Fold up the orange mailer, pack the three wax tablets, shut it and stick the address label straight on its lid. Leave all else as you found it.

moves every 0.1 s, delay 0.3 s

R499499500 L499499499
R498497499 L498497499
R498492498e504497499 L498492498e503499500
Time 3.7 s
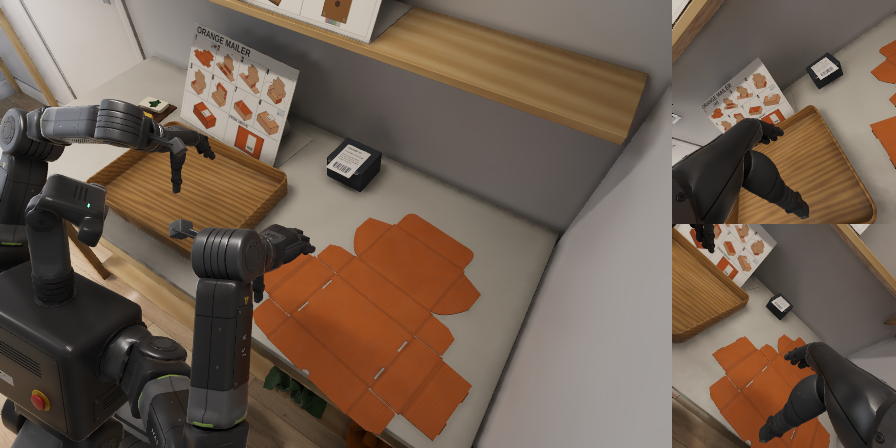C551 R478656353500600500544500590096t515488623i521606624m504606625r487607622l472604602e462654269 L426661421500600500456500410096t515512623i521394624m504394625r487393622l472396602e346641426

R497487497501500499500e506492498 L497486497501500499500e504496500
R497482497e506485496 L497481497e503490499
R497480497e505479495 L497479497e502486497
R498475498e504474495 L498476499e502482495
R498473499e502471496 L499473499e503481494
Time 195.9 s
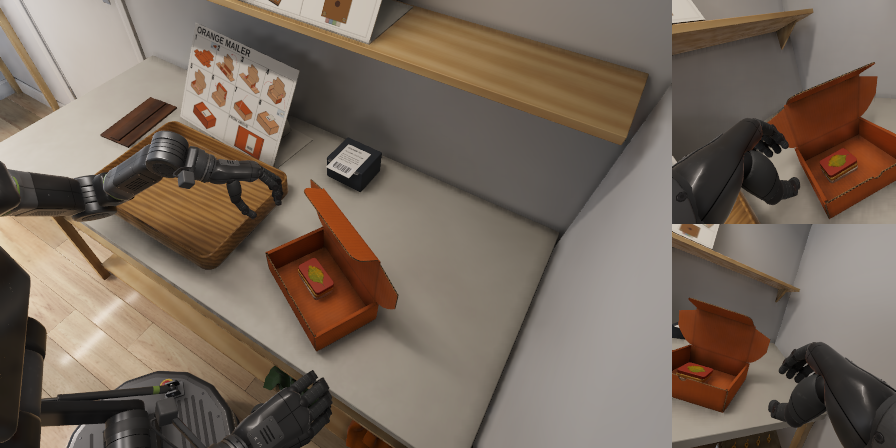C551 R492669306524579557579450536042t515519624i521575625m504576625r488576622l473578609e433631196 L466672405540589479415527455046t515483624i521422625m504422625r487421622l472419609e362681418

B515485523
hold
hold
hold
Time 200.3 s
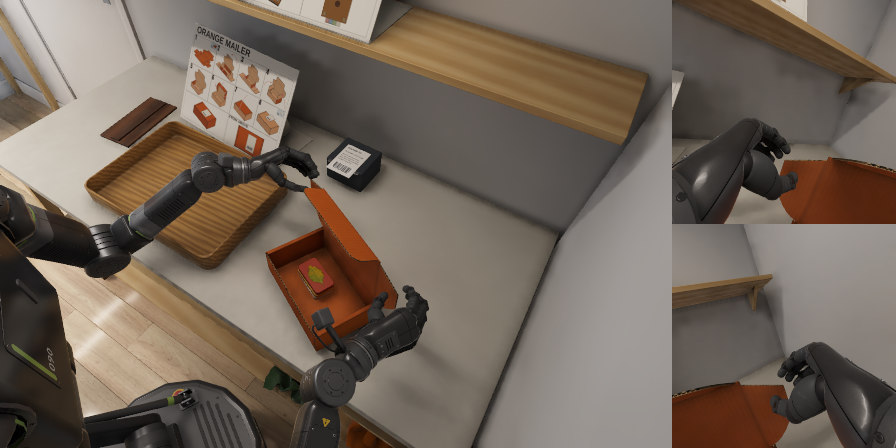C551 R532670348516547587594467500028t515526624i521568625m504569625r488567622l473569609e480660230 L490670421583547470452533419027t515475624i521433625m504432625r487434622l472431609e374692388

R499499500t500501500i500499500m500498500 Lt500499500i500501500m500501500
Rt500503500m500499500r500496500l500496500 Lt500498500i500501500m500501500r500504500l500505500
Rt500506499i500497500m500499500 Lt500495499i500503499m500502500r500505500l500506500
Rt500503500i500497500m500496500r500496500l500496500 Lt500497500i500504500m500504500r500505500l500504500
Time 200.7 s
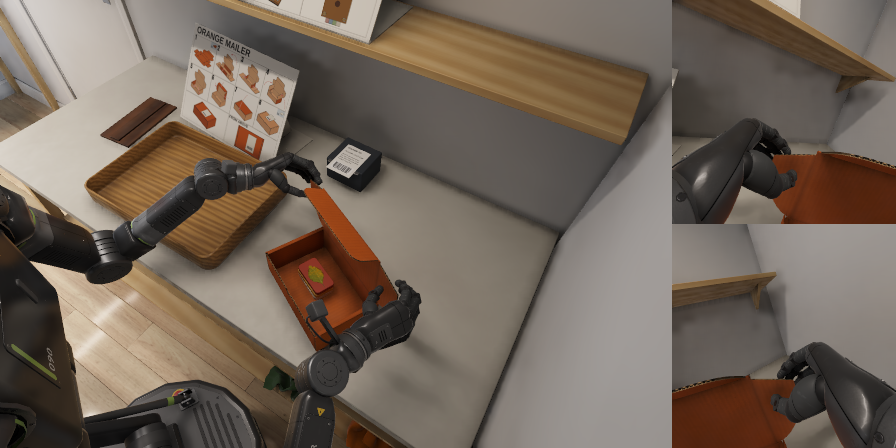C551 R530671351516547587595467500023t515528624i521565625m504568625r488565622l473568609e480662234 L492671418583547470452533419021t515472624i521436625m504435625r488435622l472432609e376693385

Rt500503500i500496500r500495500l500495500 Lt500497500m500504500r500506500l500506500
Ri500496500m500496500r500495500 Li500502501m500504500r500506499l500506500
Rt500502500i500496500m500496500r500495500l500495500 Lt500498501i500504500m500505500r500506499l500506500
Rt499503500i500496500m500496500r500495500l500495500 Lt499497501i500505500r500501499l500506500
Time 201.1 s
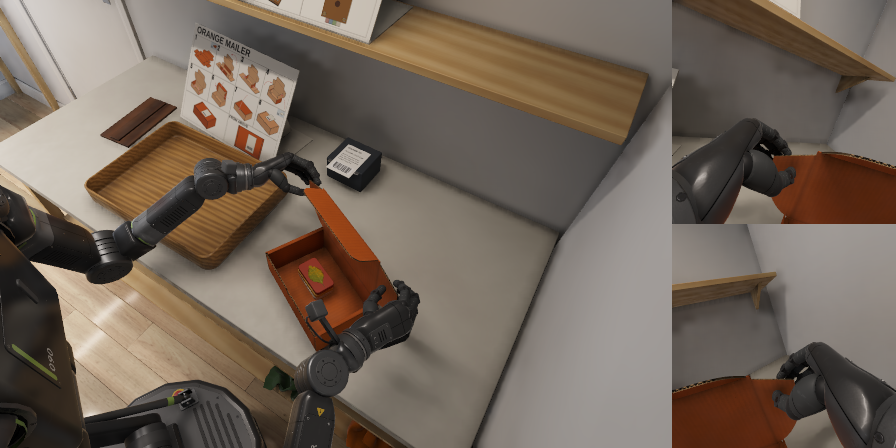C551 R530671351516547587595467500015t516533624i521562625m504564625r488561622l473563609e480662234 L492671418583547470452533419015t515468624i521439625m504438625r487440622l472437609e376693385

Ri500496500m500496500r500494500l500495500 Lt499496500i500506500m500505500
Rt500503500i500496500m500496500r500499500l500495500 Lt500494500i500505500m500505500
Rt500498500i500495500m500496500 Lt500494500i500505500m500505500
Ri500495500m500495500r500501499 Lt500497499i500502499m500500499l501502500
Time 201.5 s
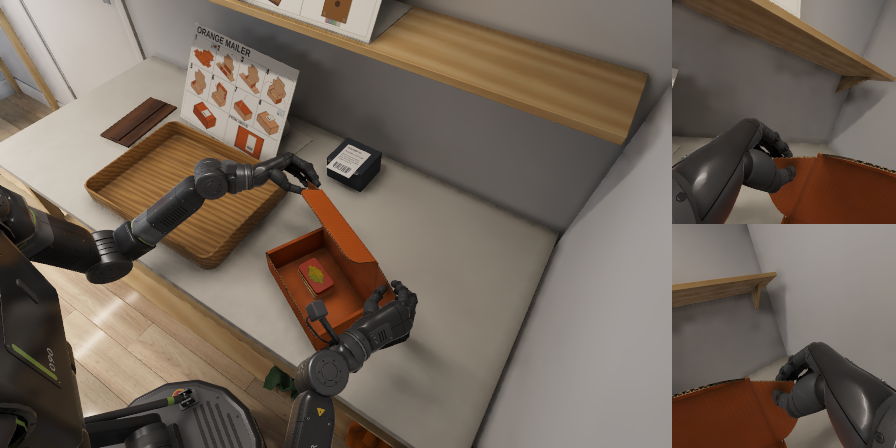C551 R530671351516547587595467500009t515535624i521557625m504559625r488556622l473557609e480662234 L492671418583547470452533419008t515466625i521444626m504443625r487444621l472445610e376693385

Ri500497500m500495500 Lt501492497i499505498m500501499
Rt500501500m499500500r500499500l500499500 Lt501487494i499508496m500502498r500501500
Rt500507498i500496498m500501499r500499500l500497500 Lt501485495
Rt501512497i499494497m500500499r500498499 Li500508497m500504498l500501500
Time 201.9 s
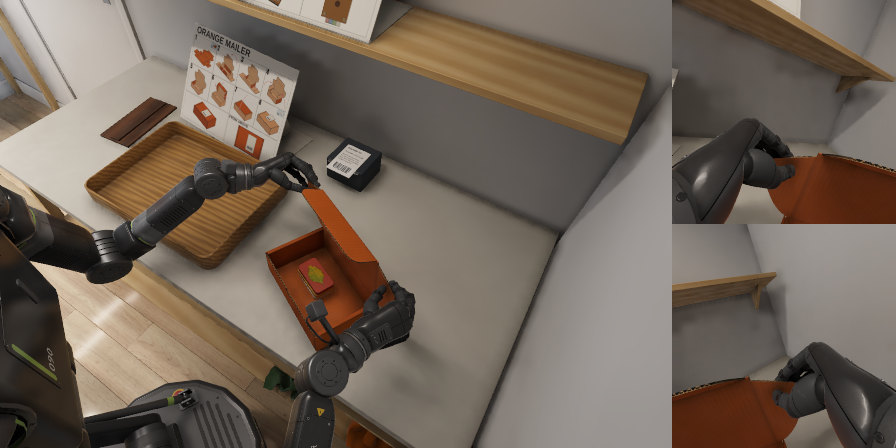C551 R530671351516547587594467500005t515533624i521553626m504554625r487555622l473553609e480662234 L492671418583547470452533419003t515464625i521446626m504446625r487443621l472448610e376693385

Rt501514496i499492497m500498499r500498499 L499499500500499499500r501502499
Rm500498499
Ri499491497m500497499 Li499509497e492496512
Rt501512496l500499500 L499499500500500500500e486491526
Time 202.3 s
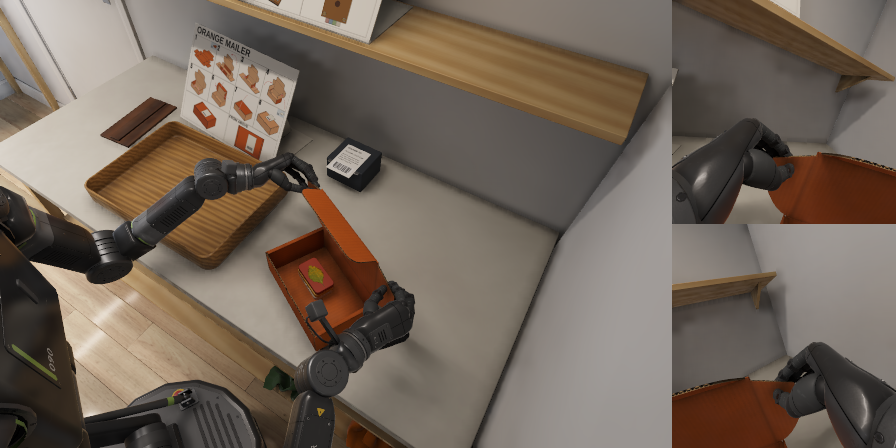C551 R530671351516547587595467500002t515536624i521552625m504553624r487554621l473550609e480662234 L492671418583547470452533419001t515462624i521447625m504446625r487443622l473449609e376693385

Le483487532
Le485486530
Le487485529
Le489484528
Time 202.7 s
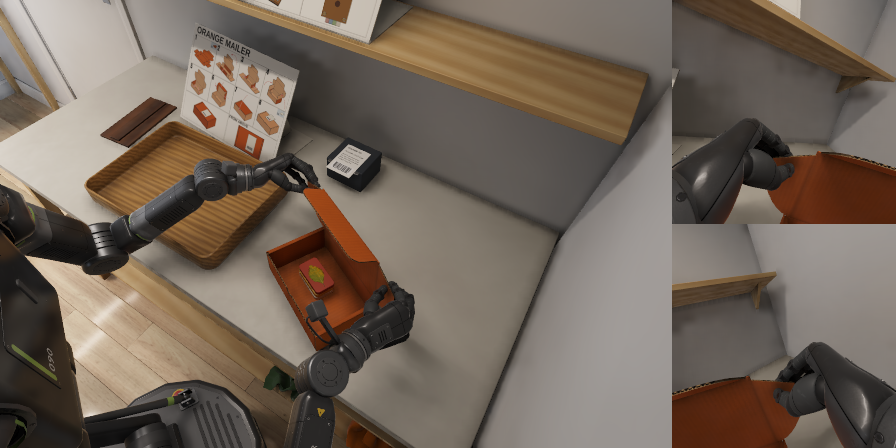C551 R530671351516547587595467500000t515536624i520552626m504552624r487554621l473549609e480662234 L492671418583547470453533418000t515462624i521447626m503447625r488444621l473450609e373691390

R498499499500504500500 L498499499500497501500e494492514
R495498499500511502500 L497499496498490502500e505509485
R492498499499516504500 L495499494497484503500e515521462
R490498499499518504500 L494499492497481503500e520522454
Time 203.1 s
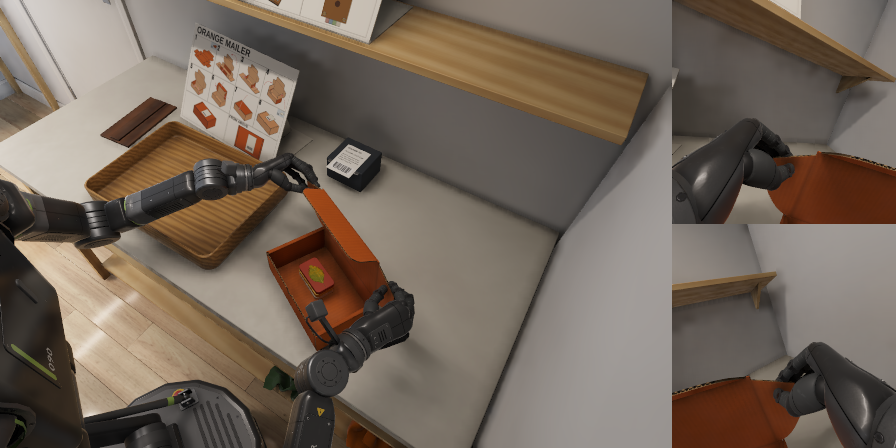C551 R530671351516547587595467500000t515536624i520551626m504552624r487554621l473549609e480662234 L492671418583547471453533418000t515462624i521447626m503447625r488444621l473450609e367685402

R490498500499518505500 L495499491496481504500e521517457
R489498502499518506500 L495498491495482504500e520510467
R488498503500516508500 L495498490493484504500e519504479
R487498503502513512500i500492497r501496498 L496498489489487505500e518499491
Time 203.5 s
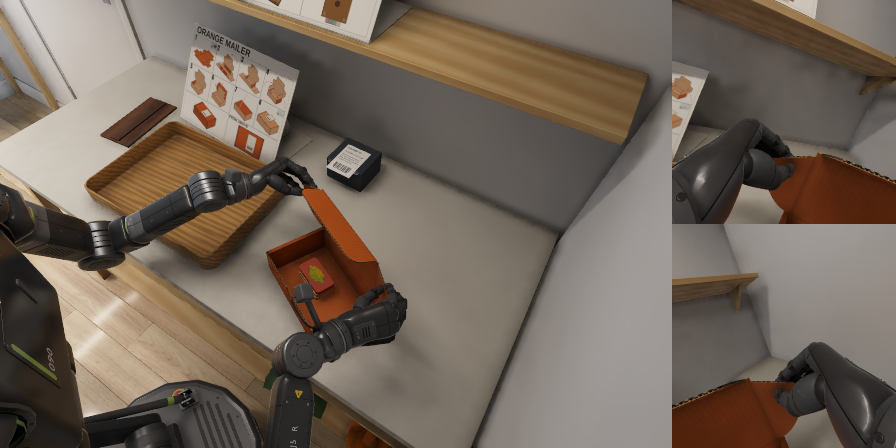C551 R528671351533549581594472479001t514536624i520551625m504553625r487555622l473549609e478667239 L490671416586549488471528408000t515462624i521448626m503446625r488443621l473450609e371691391

R487498504504510515500 L497498487485490505500e519496498
R487498506505509516500 L498498486483491504500e519495500
R487499507507508516500m501496498r500498499 L499499485483492502500e518495500
R488498508509508515500 L500499486483492500500e516495500
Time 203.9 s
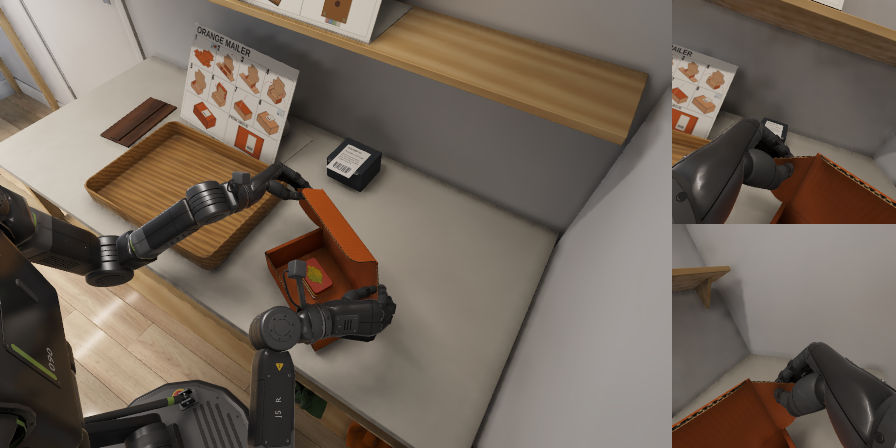C551 R524671350542554573590486459000t514537623i520550625m504553625r487555622l473549609e477672250 L488670413584554499490514402000t514461624i521448625m503446625r488443621l473450609e379693382

R489499509510509514500 L502499486483491498500e515496499
R489499511510511511500 L504499485486489497500e516496496
R490499512509513507500 L505500485489488497500e516496494
R490499512509515505500 L505499485490486496500e516495494
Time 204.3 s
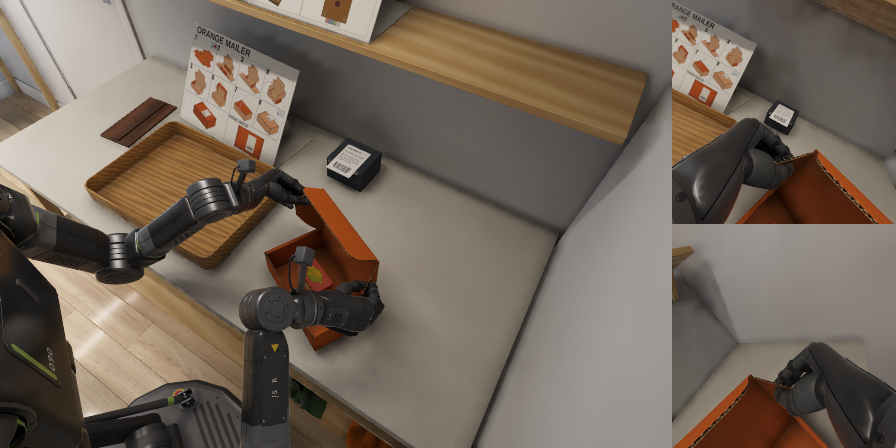C551 R520671352539555574585510448000t514538623i521551625m505552624r487554621l473549609e475675258 L487671409583555497503490401000t514461624i521448626m503447624r488445621l473450609e385691383

R488501509508514503500 L501502485493487494500e508499492
R482506502508509498500 L492508484498491492500e490507490
R476513495507504493500 L483514482502496491500
R474518491507500491500e472524480 L479519482505500491500
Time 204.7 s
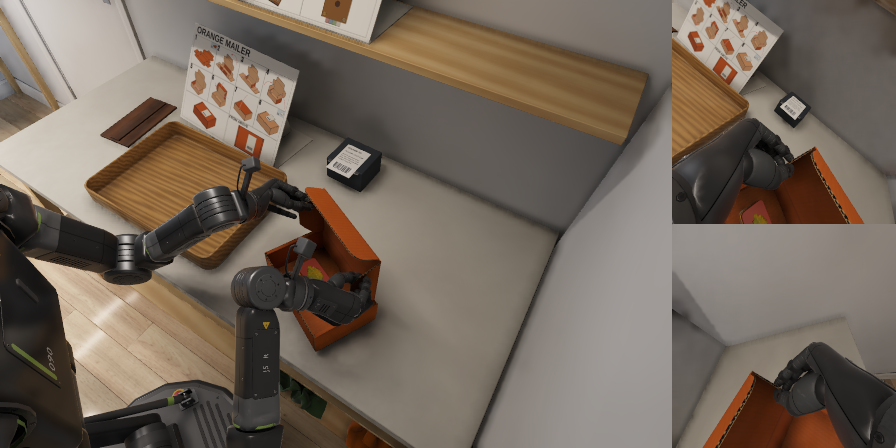C551 R517671356548550572571526434000t515536624i521551626m505552624r487553620l473549609e470678269 L489670404586550506522474406000t515462624i521448626m503446624r488445621l473450609e391690381

R475522489505498490500t503513496e471523475 L478523483506502491500
R477526489503497490500e470520472 L479527486506504493500t503487495r500499500
R481529490500496490500e472516473 L481529489508504496500
R484531490496497490500 L483531492511504499500
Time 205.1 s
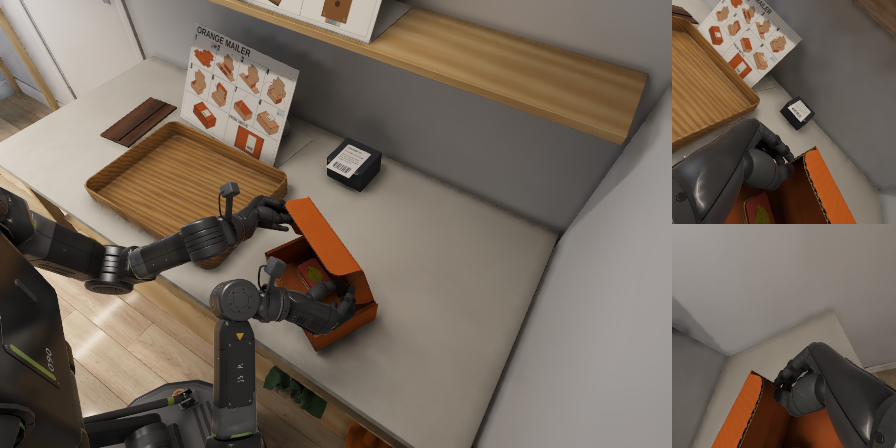C551 R509676352558538572569525432001t514537624i521552626m505553625r487553620l473549609e463684267 L482675399591538515525476406001t514462624i521447626m503445625r488445621l473450609e382694377

R489526491494498491500 L487527494510503501500
R495515496 L494516497
hold
L502502499500501501500
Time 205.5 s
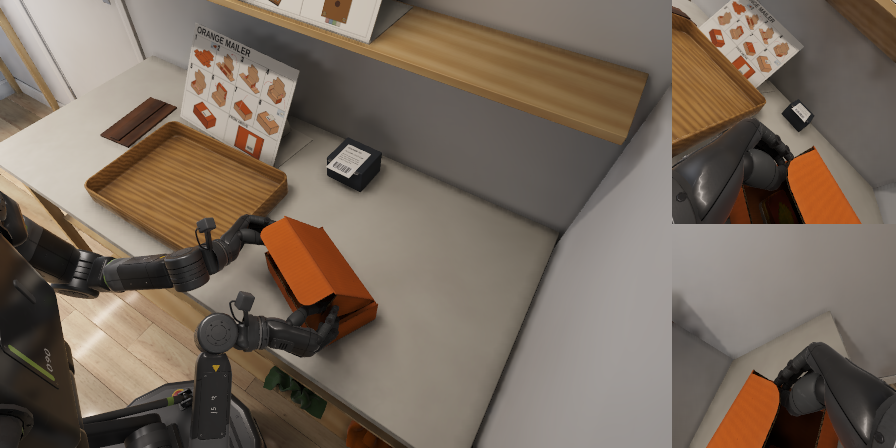C551 R501686347561530573573513433000t515537624i521552626m505552624r487553620l473549609e452691256 L473686396594530516521488403000t515461624i521447626m503446625r488444621l473450609e364697376

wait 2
Rt502507498i500495498m500498499
Rt500501500i500499500m500499500
Rt500499500i500501500m500501500r500501500l500501500 Lt503488496i499510496
Rt500499500i499502500m500502500r500502500l500502500
hold
Rt500499500
R500500500t500497500i500502500m500503500r500503500l500503500
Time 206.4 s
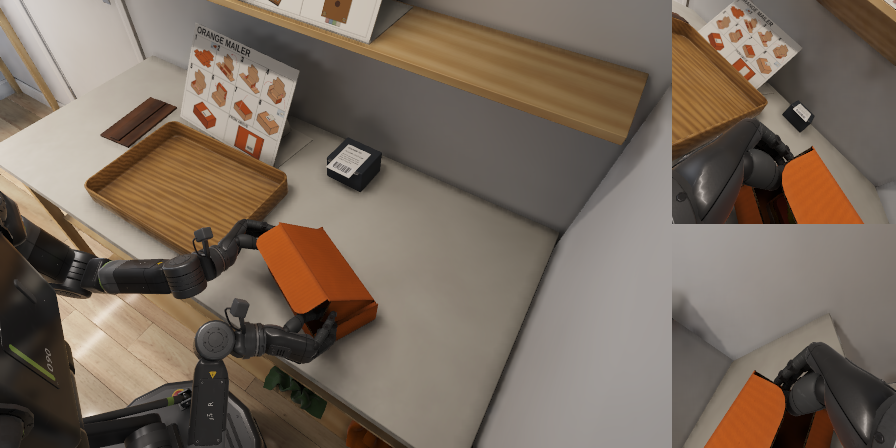C551 R501688346562530573574510433002t515536624i521553626m505553625r487553620l473549609e451692254 L472688395594530517520491403000t515461624i522447626m503446625r488444621l473450609e360697376

R500499500t500499500i500502499m500503500r500503500l500503500
R499499499t500498500i500504499m500505500r500504500l500505500
R499498498t500498500i500509499m500505500r500505501l500509500
R496496494t500497500i500507499m500505500r500505501
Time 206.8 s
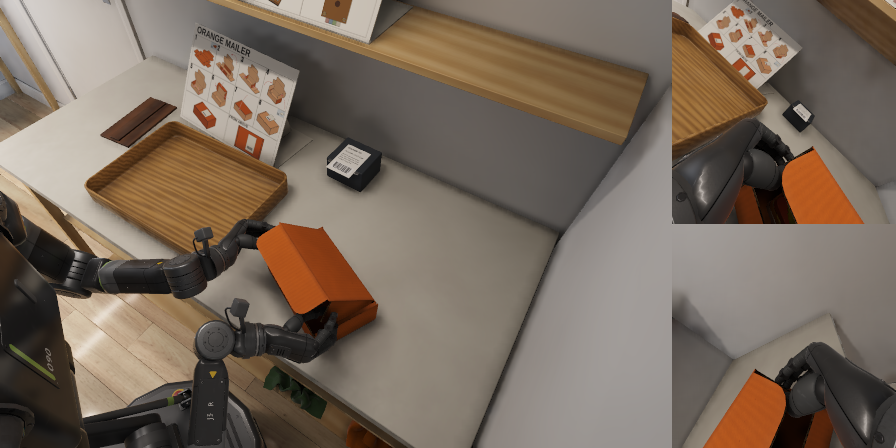C551 R501689346561530573574510434007t515534624i521556626m505556625r487556620l473552609e451692254 L472688395594530517520491403000t515462624i522448626m503446625r488444621l473450609e360697376

R489494487t501496500i500506500m500505500r500506501l499510500
R488491478498497502500t501496500m500504500r500505500l500508500
R494490471496490506500t500495500i500503501m499504501r500505500l500507500e510488459
R503487468494483509500t500495500i500504500m499505500r500505500l500506500e523475446
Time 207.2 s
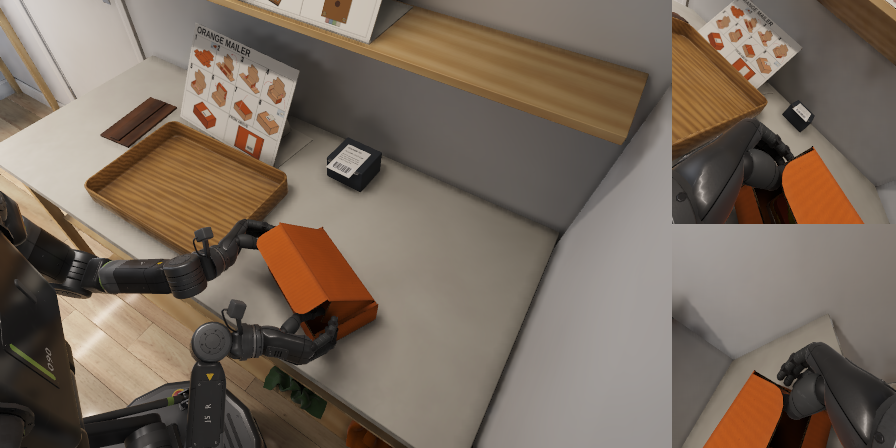C551 R499687345561530573574510434016t514532624i521564625m505562625r487562621l473561609e450692253 L472688395594530516520491402000t515462624i522448626m503447625r488444621l473450609e360697376

R509485470492478511500m500504500e531463442
R510479481488476511500t500496500i500504500m500504500r500503500l500504500e537458455
R507471498484476508500r500502500e542460484
R505465512481477506500t500496500i500504500m500504500r500504500l500504500e545465509
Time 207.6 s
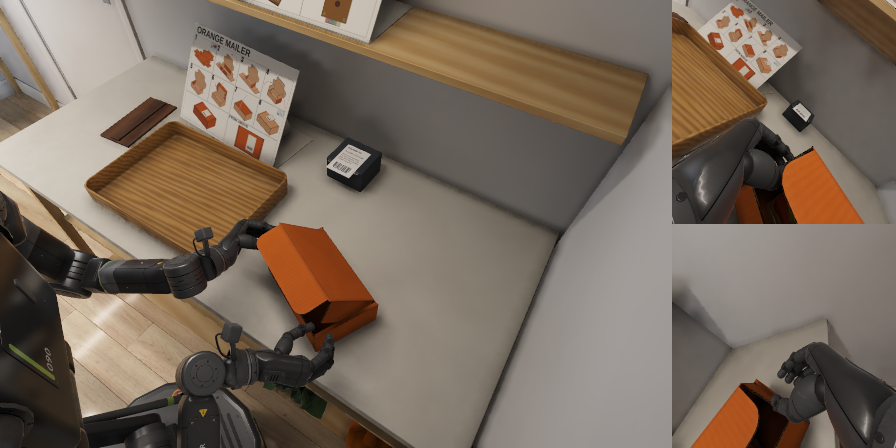C551 R497683333545541580584513447027t515526624i521568625m504568625r487569621l473570609e453687238 L473688395594530516520491402000t515462624i522448626m503447625r488444621l473450609e360697376

R504463521479477504500r500503500e546467527
R502469525478478503500t500496500i500504500m500504500r500504500l500504500e542469536
R499478527478477502500r500502500l500502500 Lm501502500
R497488529478478501500t500497500i500503500m500503500r500503500l500503500
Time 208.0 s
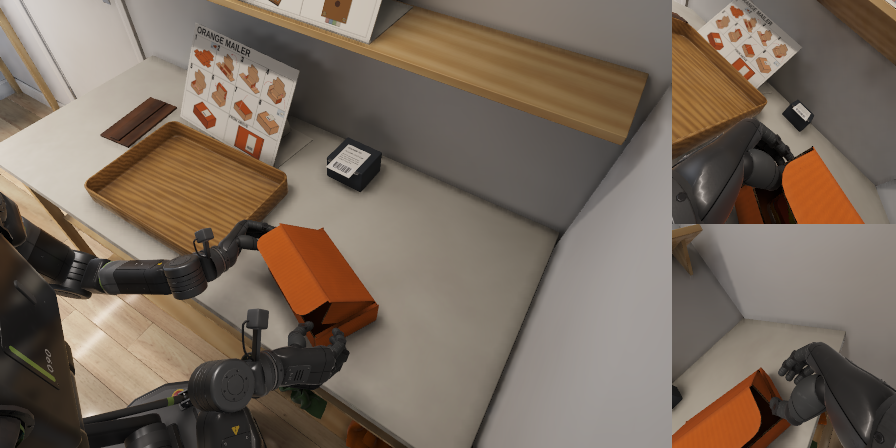C551 R498672332512563577595514474035t515522624i521572625m504572625r487572622l473574609e470671229 L473688395594530516520491402000t515462624i522448625m504447625r488444621l473450609e360697376

R494495532479478499500
R492498535480479497500t500497500i500502500m500502500r500503500l500503500
R490500536481480497500
R489501536482482497500t500497500i500502500m500502500r500502500l500502500
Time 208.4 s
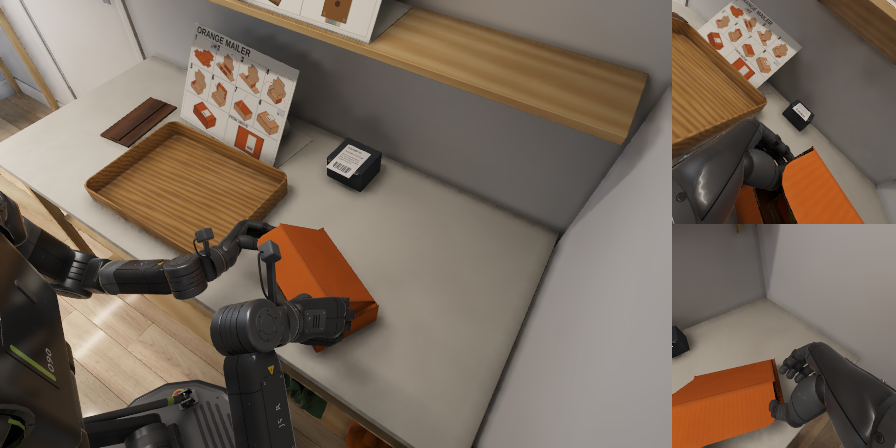C551 R497665343490584554599511501042t515519624i521576625m504576625r487576622l473578609e485659245 L473688395594531516520491402000t515462624i522448625m504447625r488444621l473450609e360697376

R488503535483483497500
R487505535484484497500t500498500i500502500m500502500r500502500l500502500
R486506534486485497500
R485508534487486497500t500498500i500502500m500502500r500502500e496479541 Lt501493498i499505498m500501499
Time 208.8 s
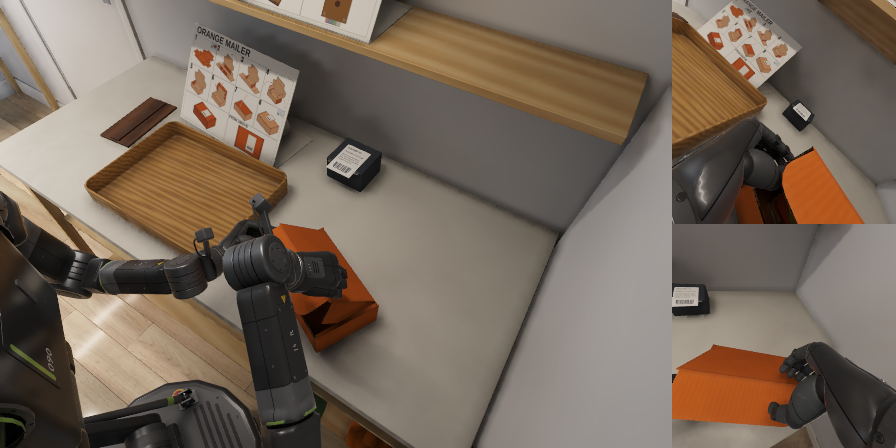C551 R492666357482595525596511526047t515516624i521578625m504578625r487578622l473581609e490651265 L473688395594531516520491402000t515462624i522448625m504447625r488444621l473450609e360697376

R485509533487487497500l500501500e497473537 Lt500499500i500501500m500501500
R489512528490490498500e494481532 L500500500t500501500i500499500m500499500r500499500l500499500
R494518520494495501500 L499500500t500501500i500498500m500498500r500498500l500498500
R498517512498498502500 L499498499t500499500i500500499m500499500r500499500l500499500
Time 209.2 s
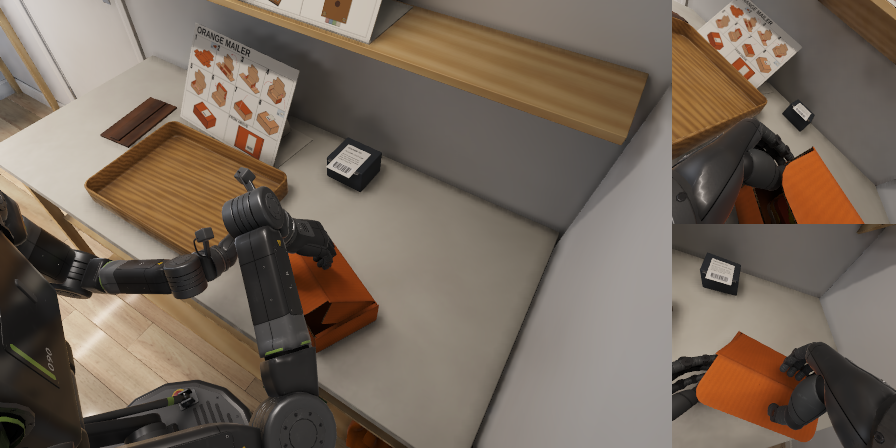C551 R486669370483599500589515544051t514514624i521580625m504580625r487580621l473582609e490644284 L473688395594531516520490402000t515463624i522448625m504447625r488444621l473450609e360697376

R499510504 L498497498t500499499i500499500m500499500r500499500l500499500
R500501500 L492495497t500503499i500496500m500496500r500496500l500496500
Rt501501500 L482493495t500510499i500488500m500490500r500490501l500489500e486499502
L474490499499503502500t499505499i500494500m500495500r500495501l500494500e477495512
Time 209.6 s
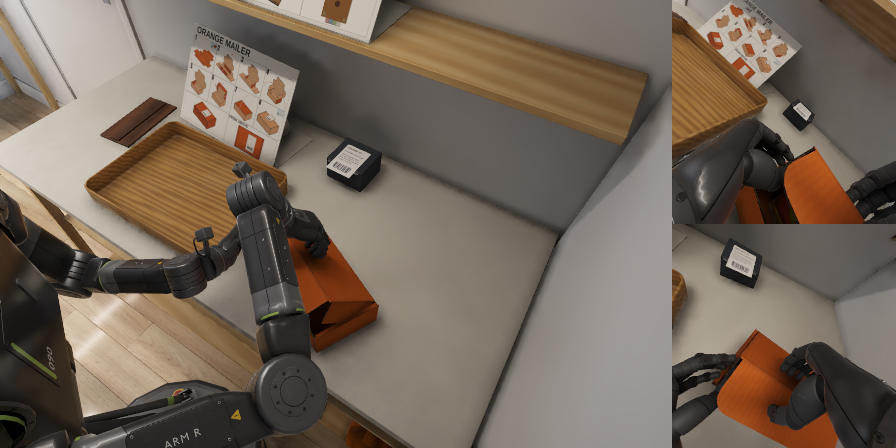C551 R484676378483598490585520549053t514513624i521580625m504581625r487581621l473583609e487640294 L472688395594531516520490402004t516465625i522447625m504445625r488443621l473448609e360697376

L471488509497511506500t499507500i500492500m500493500r500493501l499489500e469487531
L473486518495518510500t500503500i499496500r499495500l500493500e466476551
Rt501501501 L478485523495523513500t500505501i499493500m500493500r499493500l501492500e467462567
L485485523498526514500l500494500e472449572
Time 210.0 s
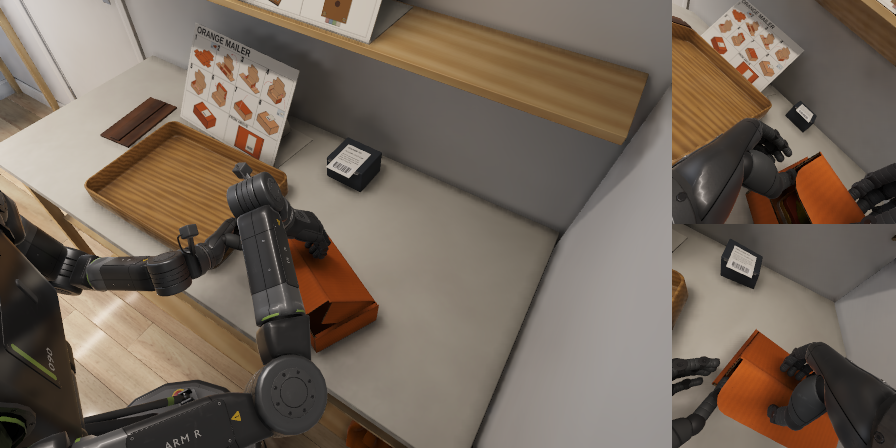C551 R484676378483598491585520549053t514513624i521580625m504581625r487581621l473583609e487641294 L465685394593533512517489402018t515471624i522438625m504438625r488436621l473440609e355696378

L493487521504527513500t500503500i500495500m500495500r500497500l499493500e479441569
R500500499t502501500 L500489517508527512500t500503500i500496500m500496500r500497500l499494500
L505490517510527512500r500498500
L508490517510527512500t500504500i500496500m500496500r500498500l500496500
